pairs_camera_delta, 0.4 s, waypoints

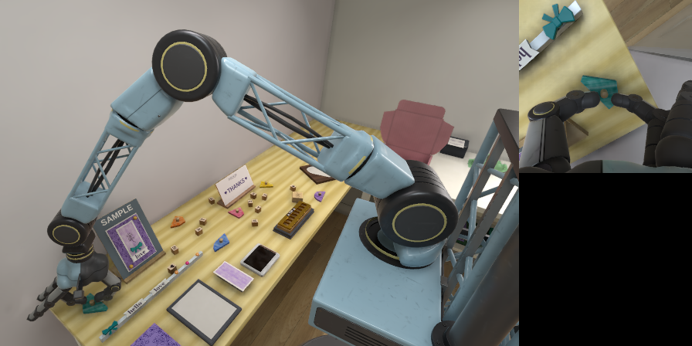R -469 355 818, -13 86 49, -94 4 -33, 17, tips 0 -21 158, 30 125 157, 0 19 160, -30 120 161. Camera 765, 3 -85 -52

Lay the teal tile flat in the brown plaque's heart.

position x=+0 y=+2 z=+1 rotation rx=+0.0 ry=-0.1 rz=+0.1 grip=-4 thumb thumb_x=+0 thumb_y=+3 thumb_z=+0 index index_x=+0 index_y=-1 index_z=+0 middle middle_x=+0 middle_y=-4 middle_z=+0 ring ring_x=+0 ring_y=+5 ring_z=-5
